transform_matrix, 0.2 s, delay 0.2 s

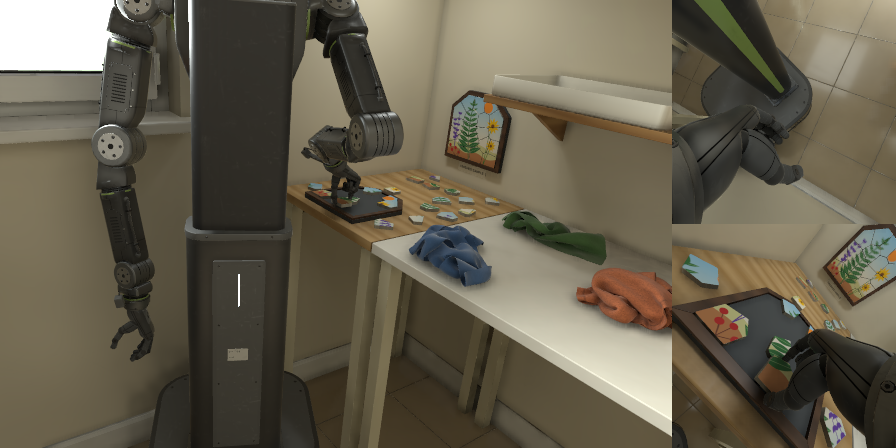R 197 -294 834, -2 -1 -100, 58 -81 -1, 32, tips 12 9 104, 12 69 105, 5 38 53, -9 36 47, -18 35 43. L -64 266 530, -8 60 -80, 6 80 60, 40, tips 13 -13 104, 18 -66 105, 3 -66 106, -10 -66 102, -23 -68 92. Base. Camera -1234 24 1335, 91 -19 -37, -18 -98 8
right matrix: 0.814 0.580 -0.020 0.197 0.580 -0.815 -0.008 -0.294 -0.021 -0.005 -1.000 0.834; gripper: 0.032; thumb: 0.012 0.009 0.104; index: 0.012 0.069 0.105; middle: 0.005 0.038 0.053; ring: -0.009 0.036 0.047; little: -0.018 0.035 0.043
left matrix: -0.995 0.061 -0.082 -0.064 -0.001 0.800 0.600 0.266 0.102 0.597 -0.796 0.530; gripper: 0.040; thumb: 0.013 -0.013 0.104; index: 0.018 -0.066 0.105; middle: 0.003 -0.066 0.106; ring: -0.010 -0.066 0.102; little: -0.023 -0.068 0.092
base: 0.000 0.000 0.000

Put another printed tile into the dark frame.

right matrix: 0.815 0.580 -0.021 0.199 0.580 -0.815 -0.008 -0.295 -0.021 -0.005 -1.000 0.840; gripper: 0.034; thumb: 0.012 0.008 0.105; index: 0.012 0.071 0.105; middle: 0.005 0.036 0.057; ring: -0.009 0.036 0.048; little: -0.018 0.035 0.045
left matrix: -0.995 0.061 -0.083 -0.064 -0.001 0.800 0.601 0.266 0.103 0.597 -0.795 0.530; little: -0.023 -0.067 0.092
